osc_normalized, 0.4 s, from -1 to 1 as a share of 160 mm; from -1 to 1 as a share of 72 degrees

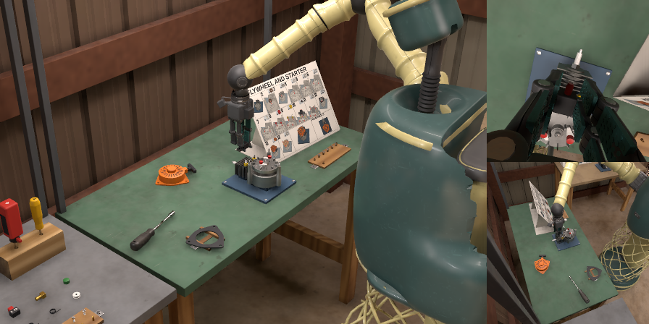R 767 -177 163, -1 0 -100, -3 -100 0, 25. Base. Camera -509 1472 1279, 53 -69 -50, -79 -61 0

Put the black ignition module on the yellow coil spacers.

[0.015, -0.065, -0.133, 0.000, 0.000, 0.000, 1.00, 0.000, 0.000, 0.000]
